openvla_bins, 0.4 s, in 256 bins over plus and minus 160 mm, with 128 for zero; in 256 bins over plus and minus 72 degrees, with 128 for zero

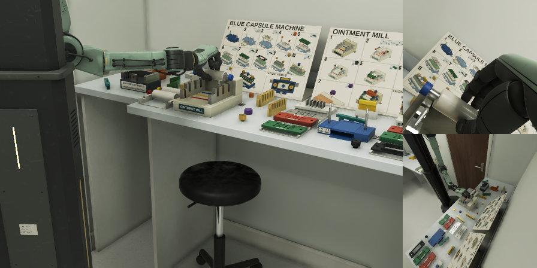R 37 -226 1773, 40 51 77, 42 -84 34, 27, tips 19 33 148, 31 79 150, 8 79 149, -14 51 68. Base. Camera 533, -1 -94 -35

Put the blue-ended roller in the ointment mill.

128 146 135 128 128 128 27 128 128 128 128 128 128 128 128 128 128 128 128 128 128 128
